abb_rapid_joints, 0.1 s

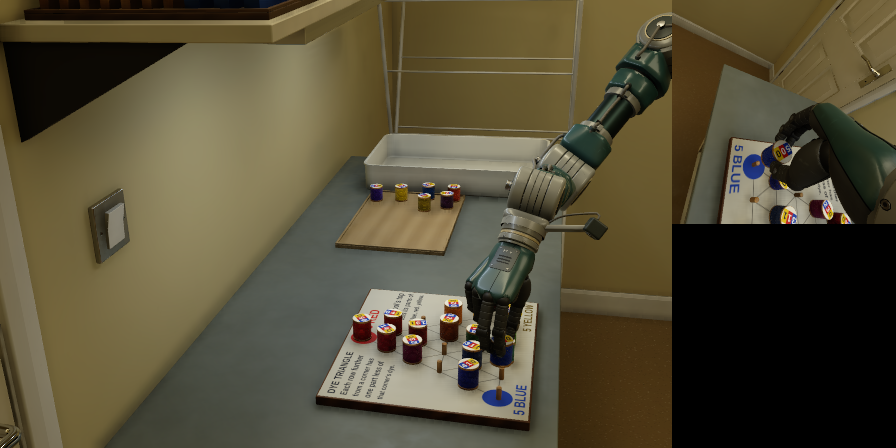R joints 49 12 -33 69 19 -69 20, 722 -68 116, 5 0 -100, 99 12 5, 25, tips 15 27 124, 23 67 125, 6 66 125, -10 43 56, -22 42 51. Torso joints 791. Base. Camera 1589 512 708, -64 -68 -37, -72 69 -4
MoveAbsJ [48.7,11.5,-33.0,68.7,19.3,-68.8,19.6], vmax, fine, tool0;
g_MoveTo 24.7;
Set_thumb [14.8,27.0,123.9];
Set_index [23.4,67.0,125.5];
Set_middle [6.3,66.4,125.3];
Set_ring [-10.1,43.1,55.9];
Set_little [-21.8,42.4,51.3];
Set_torso [791.4];
Set_base [0.0,0.0,0.0];

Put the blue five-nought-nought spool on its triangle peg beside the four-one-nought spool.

MoveAbsJ [48.0,11.3,-33.2,67.9,18.9,-67.5,19.7], vmax, fine, tool0;
g_MoveTo 10.2;
Set_thumb [15.8,40.0,120.8];
Set_index [22.5,60.0,123.4];
Set_middle [6.2,60.1,123.2];
Set_ring [-10.2,43.4,55.7];
Set_little [-21.2,41.5,52.1];
Set_base [0.1,0.1,0.0];
